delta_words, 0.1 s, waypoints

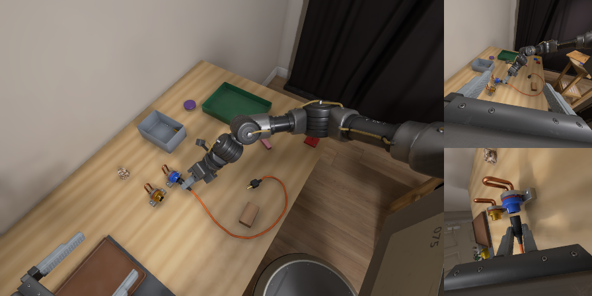R -157 749 339, -71 64 -29, 40 71 58, 19. L -221 426 61, 44 33 84, 87 8 -48, 110. Base. Camera 788, -4 84 55, 100 5 0

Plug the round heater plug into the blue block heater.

R left 2 up 1 away 2 tipnear 2 ccw 5 tipright 4 close 19 L right 0 B500500500
